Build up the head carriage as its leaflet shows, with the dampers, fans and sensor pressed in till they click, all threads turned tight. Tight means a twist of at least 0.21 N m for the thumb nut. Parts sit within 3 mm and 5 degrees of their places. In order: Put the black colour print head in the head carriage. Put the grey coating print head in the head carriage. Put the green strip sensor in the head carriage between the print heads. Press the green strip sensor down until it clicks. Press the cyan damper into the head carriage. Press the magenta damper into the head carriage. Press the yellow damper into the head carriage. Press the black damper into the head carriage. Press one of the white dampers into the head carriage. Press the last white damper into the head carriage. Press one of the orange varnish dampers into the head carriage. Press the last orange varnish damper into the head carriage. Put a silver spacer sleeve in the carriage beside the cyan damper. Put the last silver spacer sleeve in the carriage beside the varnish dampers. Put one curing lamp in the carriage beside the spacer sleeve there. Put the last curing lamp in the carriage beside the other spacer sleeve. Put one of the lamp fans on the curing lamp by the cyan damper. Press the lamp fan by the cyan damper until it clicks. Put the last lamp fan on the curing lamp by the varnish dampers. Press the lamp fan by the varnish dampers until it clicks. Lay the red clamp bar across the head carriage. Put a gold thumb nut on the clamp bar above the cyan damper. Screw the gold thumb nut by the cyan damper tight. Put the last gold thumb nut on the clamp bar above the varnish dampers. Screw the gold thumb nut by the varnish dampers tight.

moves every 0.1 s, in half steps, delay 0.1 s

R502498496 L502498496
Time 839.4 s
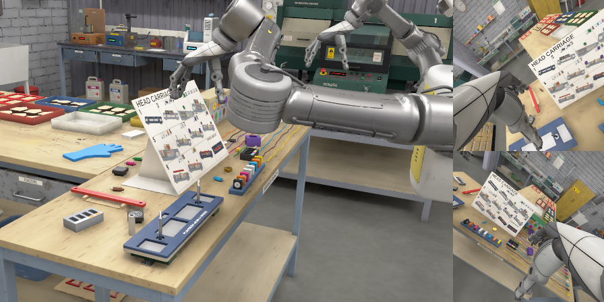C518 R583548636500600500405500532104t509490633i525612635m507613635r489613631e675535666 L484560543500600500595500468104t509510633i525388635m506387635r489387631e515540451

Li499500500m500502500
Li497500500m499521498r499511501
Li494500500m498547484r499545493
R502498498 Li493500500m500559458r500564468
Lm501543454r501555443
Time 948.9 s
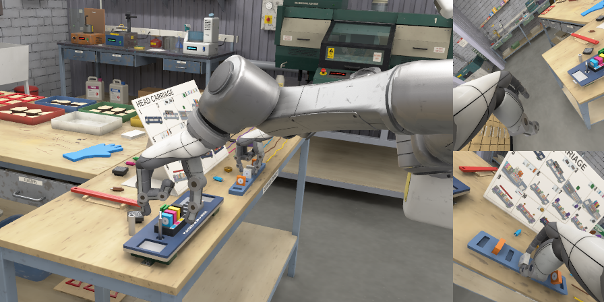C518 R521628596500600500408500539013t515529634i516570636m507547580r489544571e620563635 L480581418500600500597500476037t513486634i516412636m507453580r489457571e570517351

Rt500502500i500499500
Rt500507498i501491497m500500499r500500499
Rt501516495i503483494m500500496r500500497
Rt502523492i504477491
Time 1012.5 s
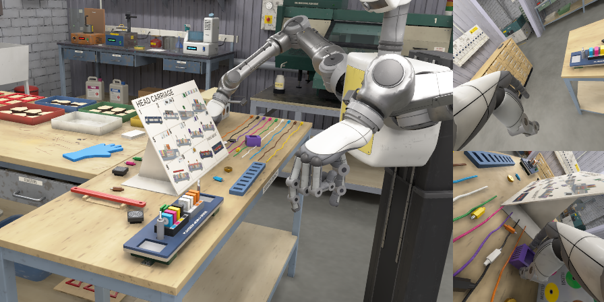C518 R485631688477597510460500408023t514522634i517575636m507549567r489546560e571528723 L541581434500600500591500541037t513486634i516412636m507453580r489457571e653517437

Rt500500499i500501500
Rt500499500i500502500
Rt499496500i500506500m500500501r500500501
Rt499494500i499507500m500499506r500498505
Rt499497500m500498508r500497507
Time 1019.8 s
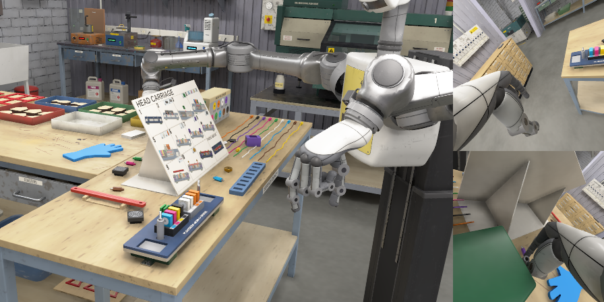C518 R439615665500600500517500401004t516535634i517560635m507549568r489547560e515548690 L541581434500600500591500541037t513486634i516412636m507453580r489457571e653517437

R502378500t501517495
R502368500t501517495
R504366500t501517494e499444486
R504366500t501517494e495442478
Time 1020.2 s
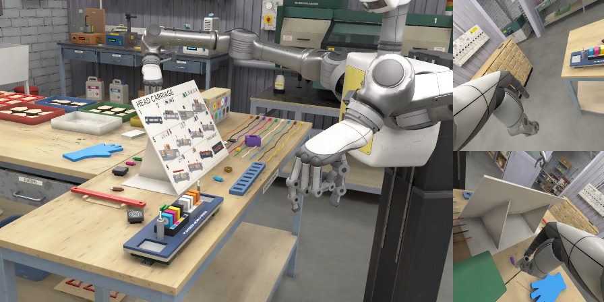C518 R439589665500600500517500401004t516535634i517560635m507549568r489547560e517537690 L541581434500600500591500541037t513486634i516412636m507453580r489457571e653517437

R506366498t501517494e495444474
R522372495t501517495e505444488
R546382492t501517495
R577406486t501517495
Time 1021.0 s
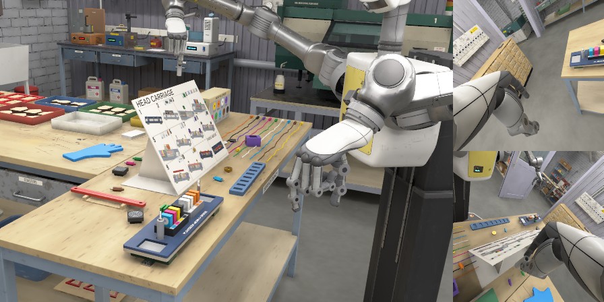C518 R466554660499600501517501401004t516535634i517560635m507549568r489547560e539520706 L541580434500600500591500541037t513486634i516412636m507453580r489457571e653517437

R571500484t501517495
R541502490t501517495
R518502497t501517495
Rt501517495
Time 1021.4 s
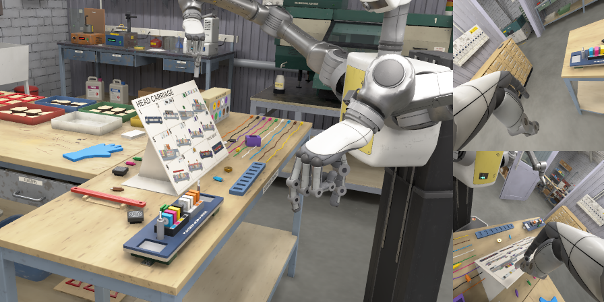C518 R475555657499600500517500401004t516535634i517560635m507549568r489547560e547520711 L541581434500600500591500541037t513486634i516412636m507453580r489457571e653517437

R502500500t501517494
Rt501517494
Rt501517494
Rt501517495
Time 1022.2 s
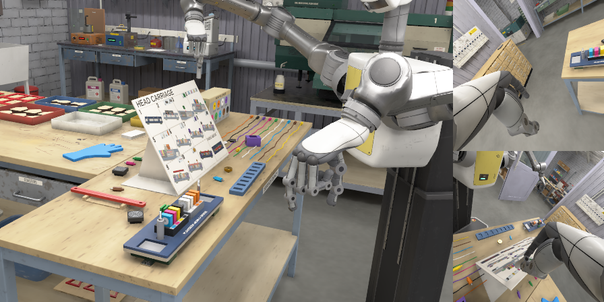C518 R479555657500600499515499401004t516535634i517560635m507549568r489547560e552520707 L539580432500600499592500538037t513486634i516412636m507453580r489457571e651517431

Rt501517494 B496547472
Rt500517494 B495555467
Rt500517495 B495561464
Rt500517495 B494565461
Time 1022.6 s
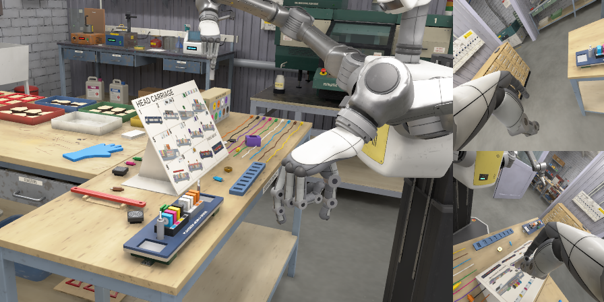C518 R492555647500600500506500400004t516535634i517560635m507549568r489547560e570520691 L532581417500600500595500530037t513486634i516412636m507453580r489457571e643517408

Rt500517495 B494568459
Rt500517494 B494569458
Rt500517494 B495569459
Rt500517494 B495566461
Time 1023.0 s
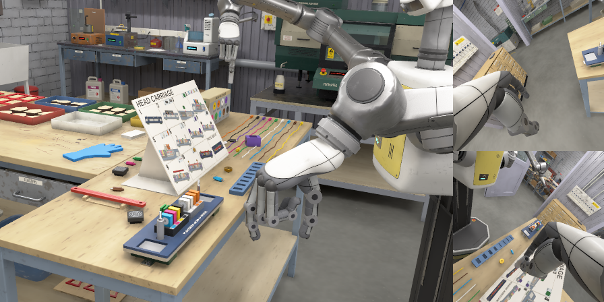C518 R509555634500600500493500400004t516535634i517560635m507549568r489547560e590520669 L520580402500600500598500518037t513486634i516412636m507453580r489457571e629517379

Rt500517495 B495561464
Rt500517495 B495555467
Rt500517495 B495548471
Rt500517494 B496538477
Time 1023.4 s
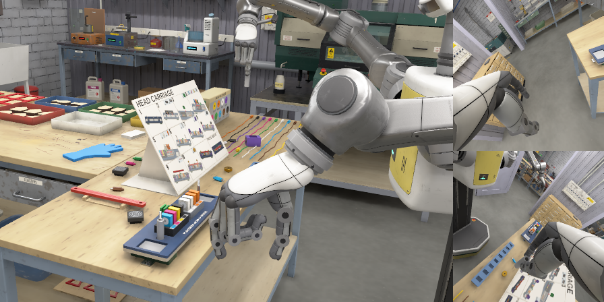C518 R520555622500600500484500401004t516535634i517560635m507549568r489547560e605520649 L508581389500600500600500508037t513486634i516412636m507453580r489457571e615517356

Rt500517494 B497528483
Rt500517494 B498517489
Rt500517495 B499507495
Rt500517495
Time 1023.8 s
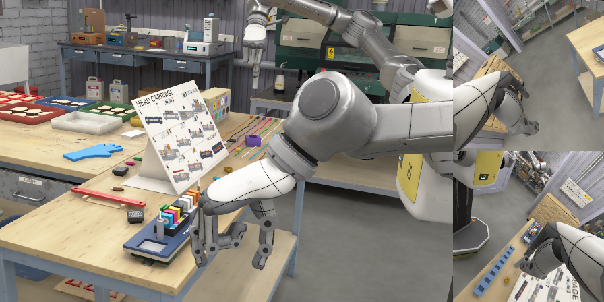C518 R524555618500600500480500402004t516535634i517560635m507549568r489547560e610520642 L504581386500600500600500505037t513486634i516412636m507453580r489457571e610517349

Rt500517495
Rt500517494
Rt500517494
Rt500517494
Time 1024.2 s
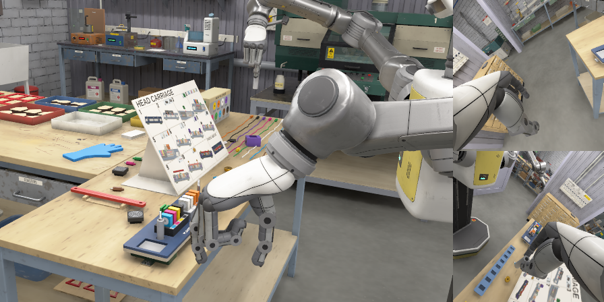C518 R524555619500600500480500402004t516535634i517560635m507549568r489547560e610520642 L504580387500600500600500505037t513486634i516412636m507453580r489457571e610517349

Rt500517495
Rt500517495
Rt500517495
Rt500517494
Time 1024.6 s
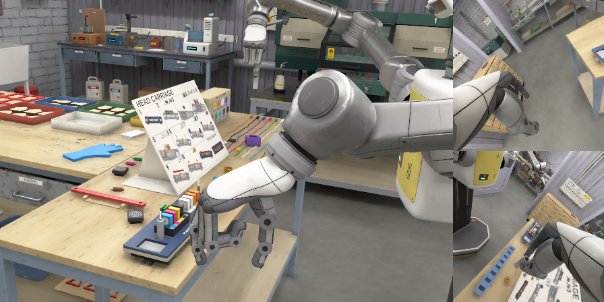C518 R524555618500600500480500402004t516535634i517560635m507549568r489547560e610520642 L504581386500600500600500505037t513486634i516412636m507453580r489457571e610517349

Rt500517494
R497498486t500517494
R490496467500498500500t500517495
R477504441500490500500t500517495
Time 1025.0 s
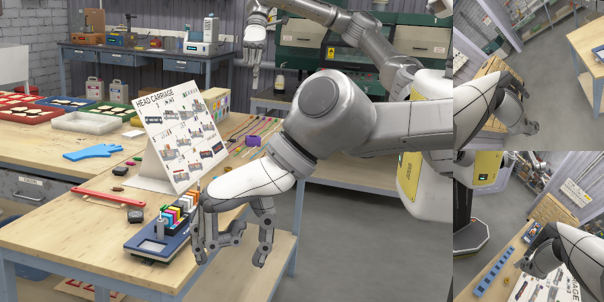C518 R523555615500600500481500402004t516535634i517560635m507549568r489547560e609520642 L504580386500600500600500505037t513486634i516412636m507453580r489457571e610517349

R466520416500478500500t500517495
R459536400500468500500t500517494
R458542392500462500500t500517494e411508475
R458544392500458502500t500517494e402508467
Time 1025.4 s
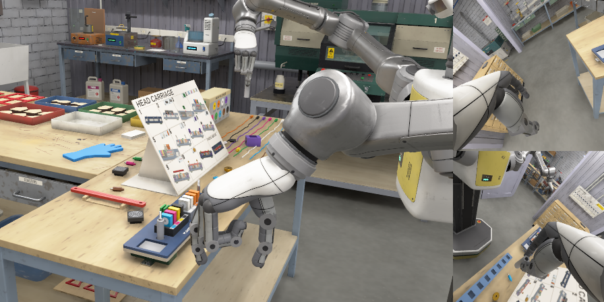C518 R515561596500600500501500400004t516535634i517560635m507549568r489547560e594521639 L504581386500600500600500505037t513486634i516412636m507453580r489457571e610517349

R458546392500456502500t500517495e396516460
R458548394498456500500t500517495e392524452
R458550394498458500500t500517495e393526444
R459552396500458502500t500517494e395528436
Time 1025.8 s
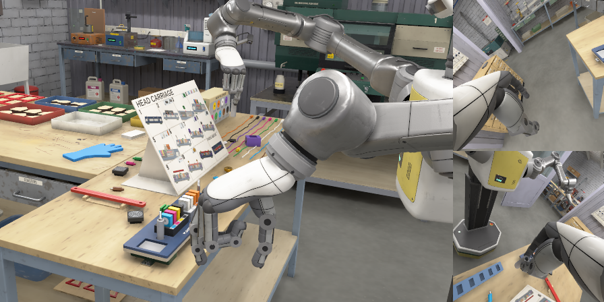C518 R505572574501600500533500406004t516535634i517560635m507549568r489547560e572525629 L504581386500600500600500505037t513486634i516412636m507453580r489457571e610517349

R459554396500456502500t500517494e396532426
R459554396500456502500t500517494e398536416
R459556396500456502500t500517495e401542407
R461558400500460500500t500517495e413538401
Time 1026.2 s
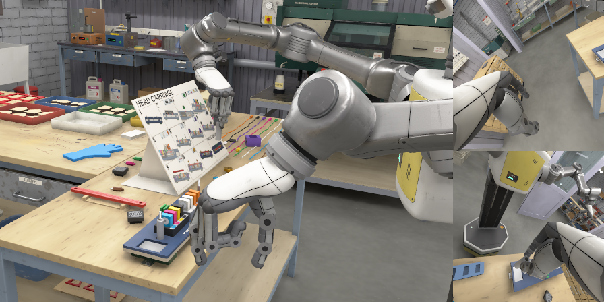C518 R495583551500600500561500421003t516535634i517560635m507549568r489547560e551532612 L504581386500600500600500505037t513486634i516412636m507453580r489457571e610517349

R463558406500462500500t500517495
R468552420500472502500t500517494
R477546441500486502500t500517494
R488534465500494502500t500517494
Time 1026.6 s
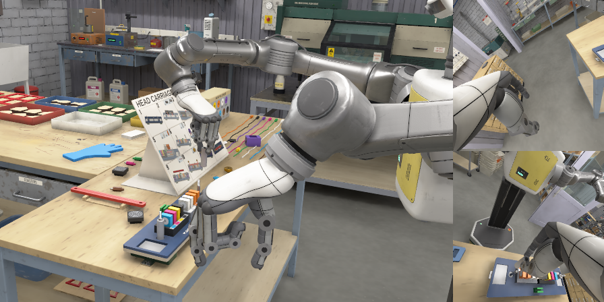C518 R488595534501600501576500435004t516535634i517560635m507549568r489547560e538540594 L504581386500600500600500505037t513486634i516412636m507453580r489457571e610517349

R497526486t499517495
R500514498t499517495
R502506500t499517495
Rt499517494
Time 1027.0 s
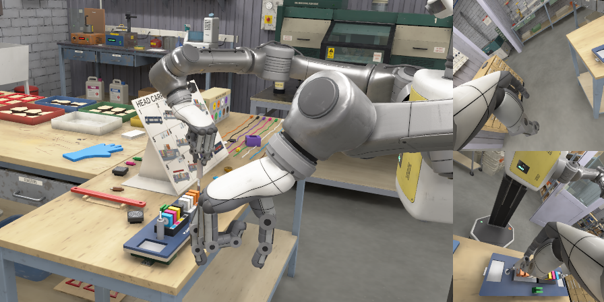C518 R487599532501600500577500436004t516535634i517560635m507549568r489547560e537542592 L504581386500600500600500505037t513486634i516412636m507453580r489457571e610517349

Rt499517494
R504496502t499517494
Rt499517495
Rt499517495
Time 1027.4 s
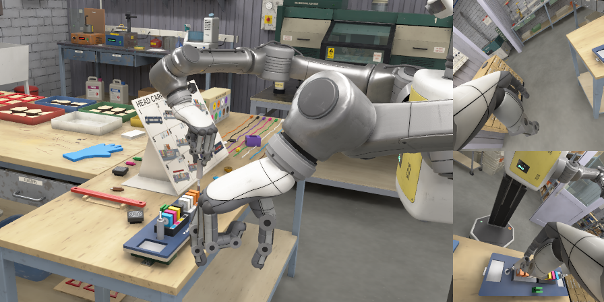C518 R487599532500600501577500436004t516535634i517560635m507549568r489547560e537542592 L504581386500600500600500505037t513486634i516412636m507453580r489457571e610517349

R500500500500500498500t499517495
R498502500500500496500t499517494
R500506500t499517494
R502508502t499517494e494502492
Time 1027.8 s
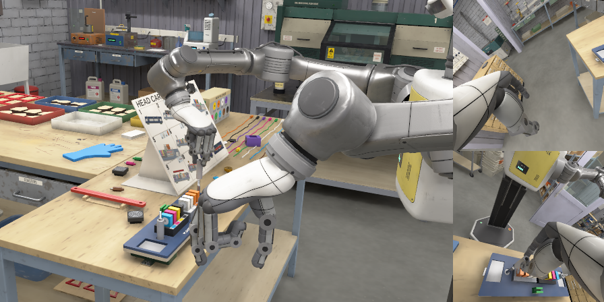C518 R487600531502600501577499436004t516535634i517560635m507549568r489547560e536543591 L504581386500600500600500505037t513486634i516412636m507453580r489457571e610517349

R502510502500500500500t499517495e496502492
R502508502t499517495
R504510502t499517495
R502510502t499517494
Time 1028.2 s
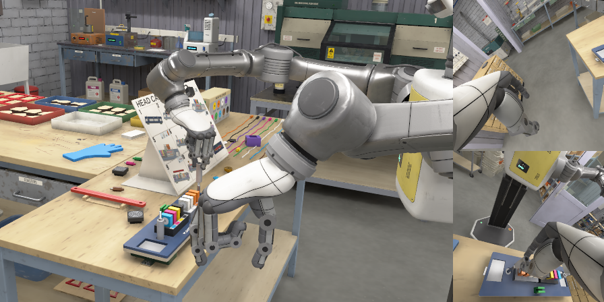C518 R487602531503600501577498436004t516535634i517560635m507549568r489547560e536544590 L504581386500600500600500505037t513486634i516412636m507453580r489457571e610517349

R502510502t499517494
R504510502t499517494
R504510502t499517495
R504510502t499517495
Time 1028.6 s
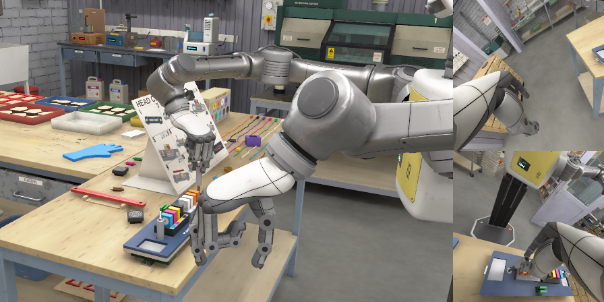C518 R487605532503600501577499436004t516535634i517560635m507549568r489547560e536545590 L504581386500600500600500505037t513486634i516412636m507453580r489457571e610517349

R502508500t499517495
R502510500t499517494
R502510502t499517494
R502510502t499517494
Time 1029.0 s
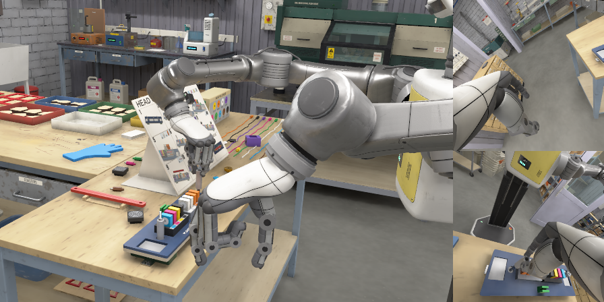C518 R487607532503600501577498436004t516535634i517560635m507549568r489547560e536547590 L504581386500600500600500505037t513486634i516412636m507453580r489457571e610517349

R502508502t499517495
R504508500t499517495
R504510500t499517495
R504510502t499517494
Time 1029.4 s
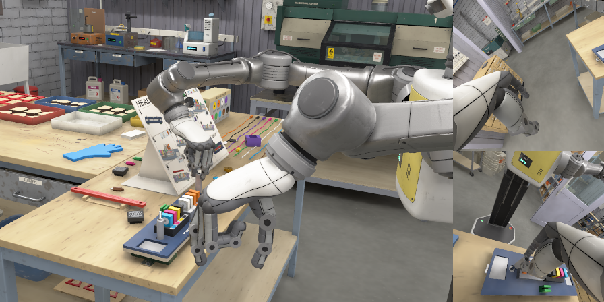C518 R487609531502600501577499436004t516535634i517560635m507549568r489547560e535548590 L504581386500600500600500505037t513486634i516412636m507453580r489457571e610517349

R502510502t499517494
R502510502t499517494
R504510502t499517494
R504508502t499517495
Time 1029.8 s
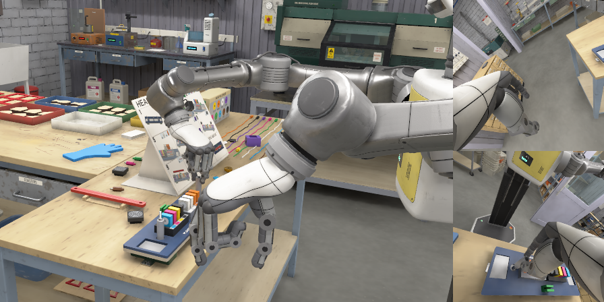C518 R487612532503600501577498436004t516535634i517560635m507549568r489547560e535550590 L504581386500600500600500505037t513486634i516412636m507453580r489457571e610517349

R502508502t499517495e494502492
R502510502t499517495e494502492
R502510502t499517494
R502510502t499517494
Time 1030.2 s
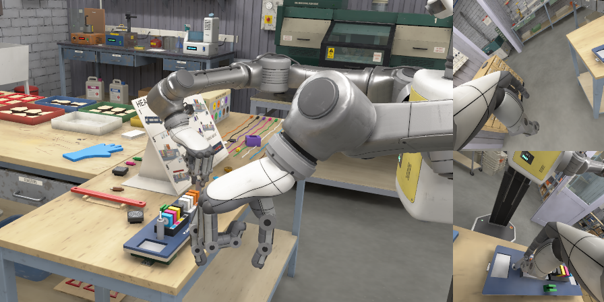C518 R487614532503600501577498436004t516535634i517560635m507549568r489547560e535550590 L504581386500600500600500505037t513486634i516412636m507453580r489457571e610517349

R502508502t499517494
R504508500t499517495
R504510500t499517495
R502510502t499517495
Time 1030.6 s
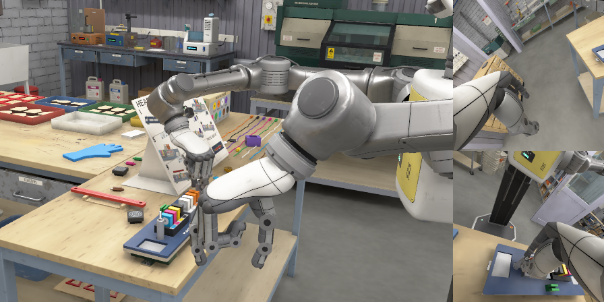C518 R487617531503600501577499436004t516535634i517560635m507549568r489547560e535552590 L504581386500600500600500505037t513486634i516412636m507453580r489457571e610517349

R502510502t499517494
R504508502t499517494
Rt499517494
R502500502t499517495
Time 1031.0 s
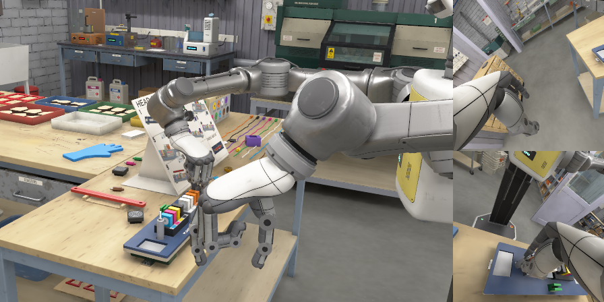C518 R486618532502600501577499436003t516535634i517560635m507549568r489547560e535553590 L504581386500600500600500505037t513486634i516412636m507453580r489457571e610517349

Rt499517495
Rt499517495
Rt499512497i502487496
Rt500504499i501496499
R504498500t500499500i500501500
hold
Rt500499500
Ri500501500
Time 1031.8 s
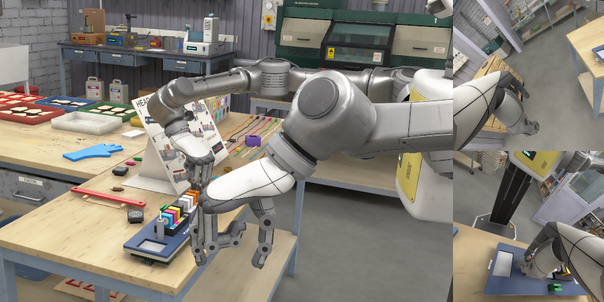C518 R487618532502600501577499436006t516533634i517562636m507549568r489547560e535553590 L504581386500600500600500505037t513486634i516412636m507453580r489457571e610517349

R502494502t499497500i499503500
R502480502t499493499i499510499m500500502r500499503
R504464508t498490499i499513499m500498507r500497507
R509448528t498489500i499514500m500499505r500497507e509470519
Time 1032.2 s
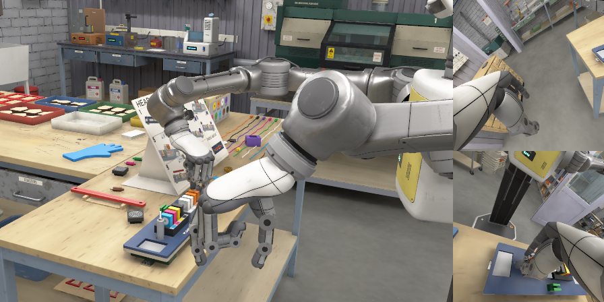C518 R486616532502600501577499436013t515529634i517568635m507549569r489546562e535551590 L504581386500600500600500505037t513486634i516412636m507453580r489457571e610517349

R513440555500506500500t498489500i500512500m499499507r500498507e522460541
R519444589500518500500t498489500i500511500m499500506e538468572
R526458614500532500500t498489500i500511500m499500506r500500503e557474595
R527468626498548500500t498489500i500511500m500500504e576474608
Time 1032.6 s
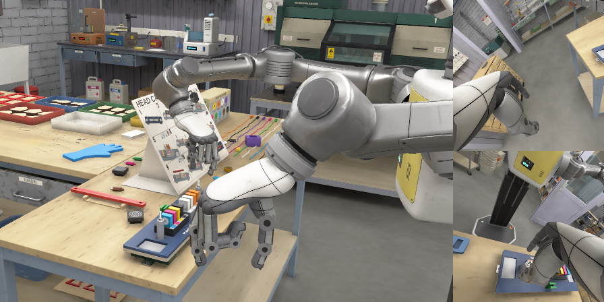C518 R489605545502600501571499429034t513515634i516584635m507547578r489543570e544544605 L504581386500600500600500505037t513486634i516412636m507453580r489457571e610517349

R527476626498560500500t498491500i500510500
R527482624500564498500t499495500
R528486622500566500500t500499500e598482587
R526488622500566500500t500501500e600478575
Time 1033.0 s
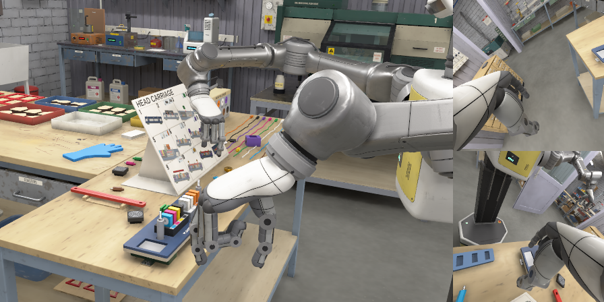C518 R495600571502600500535499406050t511505634i516595635m507547580r489543571e564539627 L504581386500600500600500505037t513486634i516412636m507453580r489457571e610517349

R527490624500566500500e599478565
R528492622500566500500t500501500
R525494624500566500500
R525494624500564500500
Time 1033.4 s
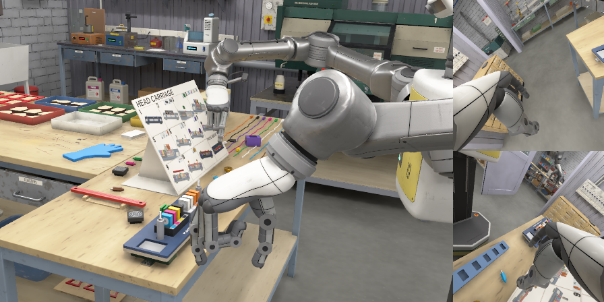C518 R500599597501600499486499401049t511506634i516595635m507547580r489543571e586535639 L504581386500600500600500505037t513486634i516412636m507453580r489457571e610517349

R524494621500564502500e587482529
R524494621502566502500e581476520
R522494621502566500500
R520496621502566500500
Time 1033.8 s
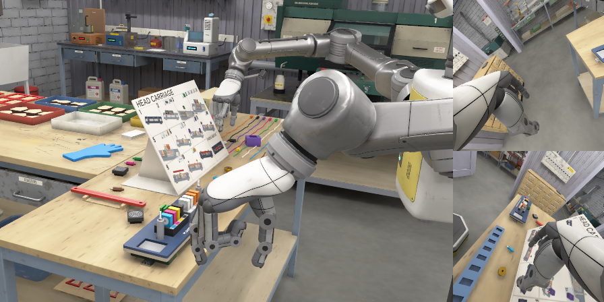C518 R505598622500600498442499418049t511506634i516595635m507547580r489543571e604531644 L504581386500600500600500505037t513486634i516412636m507453580r489457571e610517349

R517498623502566500500
R513500625502566500500
R508502623502566500500
R498506622502566500500e508496500
